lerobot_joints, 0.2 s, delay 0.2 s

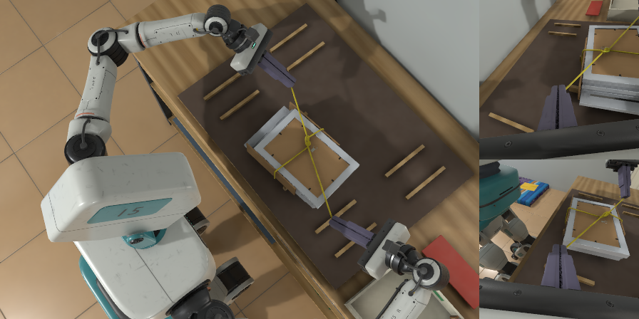R joints 58 59 -41 85 -50 99 -73, 430 -232 930, -20 82 -54, 97 24 -1, 1. L joints 77 52 -66 91 -72 58 -33, 586 138 927, 34 -71 -62, -90 -43 0, 2. Torso joints 235. Base. Camera 162 -298 2160, 14 27 -95, 79 -61 -5
{"right_j1.pos": 57.7, "right_j2.pos": 59.4, "right_j3.pos": -40.7, "right_j4.pos": 84.8, "right_j5.pos": -50.0, "right_j6.pos": 98.6, "right_j7.pos": -73.2, "right_grip.pos": 1, "left_j1.pos": 77.1, "left_j2.pos": 52.4, "left_j3.pos": -66.4, "left_j4.pos": 90.8, "left_j5.pos": -71.6, "left_j6.pos": 58.3, "left_j7.pos": -33.1, "left_grip.pos": 1, "t1.pos": 234.6, "forward.pos": 0.0, "left.pos": 0.0, "turn_left.pos": 0.0}

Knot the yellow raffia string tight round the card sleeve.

{"right_j1.pos": 68.6, "right_j2.pos": 46.6, "right_j3.pos": -44.4, "right_j4.pos": 58.0, "right_j5.pos": -60.1, "right_j6.pos": 105.7, "right_j7.pos": -80.5, "right_grip.pos": 0, "left_j1.pos": 71.7, "left_j2.pos": 63.1, "left_j3.pos": -62.6, "left_j4.pos": 102.2, "left_j5.pos": -65.2, "left_j6.pos": 57.9, "left_j7.pos": -38.9, "left_grip.pos": 0, "t1.pos": 234.6, "forward.pos": 0.0, "left.pos": 0.0, "turn_left.pos": 0.0}
